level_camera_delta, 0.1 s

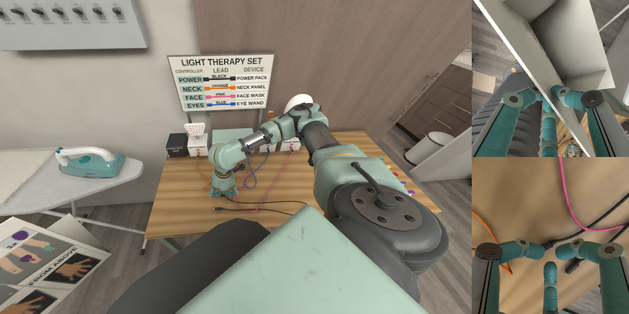R -52 599 334, -7 100 2, 12 3 -99, 17, tips 0 -17 132, 14 8 131, -15 8 132. L -531 316 -61, -3 100 3, -82 -4 57, 0, tips 0 9 145, 5 -4 145, -5 -5 145. Base. Head -35 48. Camera 1482, 0 75 67, 100 0 0

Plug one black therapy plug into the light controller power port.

R508525497500501500497t500501500i499499500m501499500 L500499500500500500529t500476484i473518475m527518475 B500500500
